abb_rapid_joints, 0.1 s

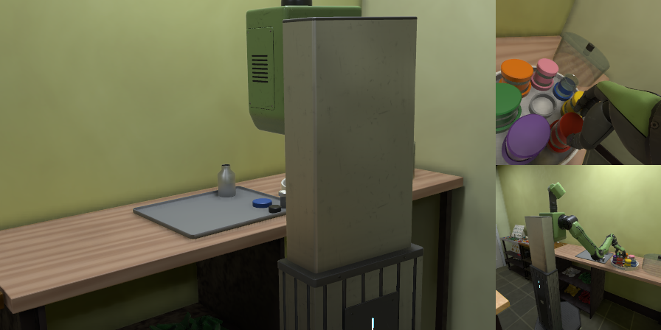R joints 16 36 99 -103 69, 487 -459 114, 0 0 -100, 25 -97 0, 44, tips 15 19 125, 24 78 126, 6 77 126, -10 40 65. Torso joints 796. Base. Camera -904 697 496, 84 -51 -21, -52 -85 -3
MoveAbsJ [15.8,35.8,98.9,-102.8,68.9], vmax, fine, tool0;
g_MoveTo 43.8;
Set_thumb [14.8,18.7,124.8];
Set_index [24.2,77.8,125.7];
Set_middle [6.0,77.3,125.6];
Set_ring [-9.6,40.2,65.5];
Set_torso [795.5];
Set_base [0.0,0.0,0.0];

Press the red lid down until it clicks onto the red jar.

MoveAbsJ [16.1,34.8,101.1,-103.2,65.5], vmax, fine, tool0;
g_MoveTo 67.6;
Set_thumb [14.8,5.5,123.9];
Set_index [23.9,88.4,125.4];
Set_middle [6.0,87.9,124.9];
Set_ring [-9.7,40.1,66.0];
Set_base [-0.2,0.0,0.0];
